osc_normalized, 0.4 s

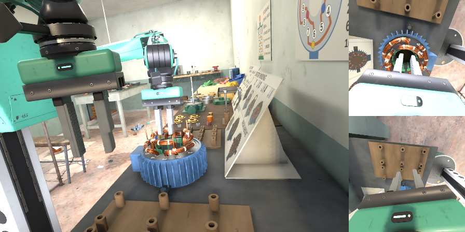R 569 -343 1032, 1 0 -100, -96 -26 -1, 32. L 579 -39 949, -1 -14 -99, -100 1 1, 21. Base. Camera 749 -571 1122, -25 94 -23, 97 22 -13

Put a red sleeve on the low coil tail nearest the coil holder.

[0.000, 0.000, 0.000, 0.000, 0.000, 0.000, 0.41, -0.052, 0.196, 0.327, 0.037, 0.009, 0.400, 0.62, 0.000, 0.000, 0.000]
